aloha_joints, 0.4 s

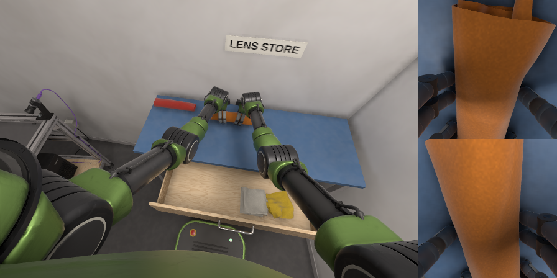R joints -13 42 40 -5 -41 -159, 751 -49 859, 0 16 -99, -100 4 0, 67, tips 0 -42 145, 12 41 146, -12 42 147. L joints -15 43 38 -6 -41 -157, 749 33 859, 0 -16 -99, 100 3 -1, 67, tips 0 42 146, 12 -42 147, -12 -42 147. Torso joints 680. Base. Camera 103 11 1670, 51 9 -86, 17 -99 0
[-0.255, 0.747, 0.670, -0.102, -0.711, -2.746, 0.53, 0.000, 0.042, 0.146, 0.012, -0.042, 0.147, -0.012, -0.042, 0.147, -0.231, 0.727, 0.704, -0.086, -0.721, -2.772, 0.53, 0.000, -0.042, 0.145, 0.012, 0.041, 0.146, -0.012, 0.042, 0.147, 0.680, 0.000, 0.000, 0.000]

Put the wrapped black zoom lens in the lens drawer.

[-0.253, 0.770, 0.627, -0.101, -0.691, -2.747, 0.41, 0.000, 0.034, 0.146, 0.012, -0.033, 0.146, -0.012, -0.033, 0.146, -0.230, 0.749, 0.666, -0.087, -0.704, -2.770, 0.42, 0.000, -0.035, 0.146, 0.012, 0.035, 0.146, -0.012, 0.035, 0.147, 0.680, 0.000, 0.000, 0.000]
